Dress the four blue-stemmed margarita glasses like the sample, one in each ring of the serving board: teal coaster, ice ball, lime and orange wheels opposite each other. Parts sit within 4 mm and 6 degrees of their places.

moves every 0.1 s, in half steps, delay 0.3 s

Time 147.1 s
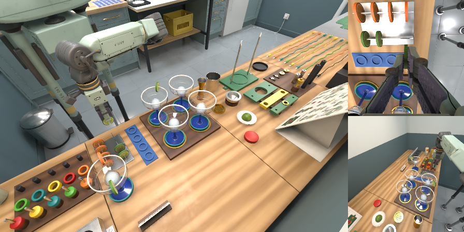C549 R430611351500600499444500583006e474565429

R592460545502522500500e470482572
R596470545502524500500e467480568
R596478545500526498500e473492557
R599484547500526498500e474494549
R601488549500526498500e474492543
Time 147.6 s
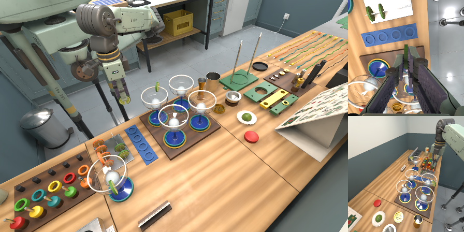C549 R450595361499600500460500592006e470564445

R599492547502524498500e472484537
R599492547502524498500e483494525
R597494547500526498500e487496519
R601496547500526498500e489494515
R601500549500526498500e498504506
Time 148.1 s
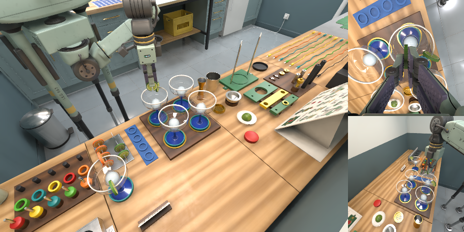C549 R476591374499600500482500598006e462562457

R599504547500526498500e506512500
R594514543500524498500e500500500
R584524538502522498500e500498498
R559530527502516498500
R537534516500510498500
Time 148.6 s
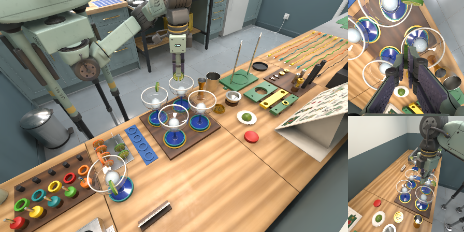C549 R501590387499600499505501600006e461563460

R516524505
hold
hold
hold
R500502500
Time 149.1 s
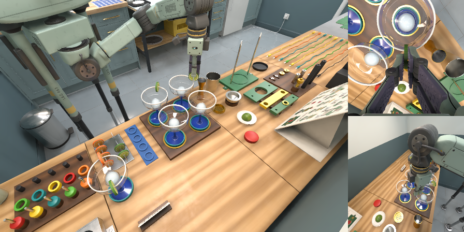C549 R515597393499600499518501598006e462565461

R500504500
R500508500502500498500
R500510500
R500512500500500500500
R500512500
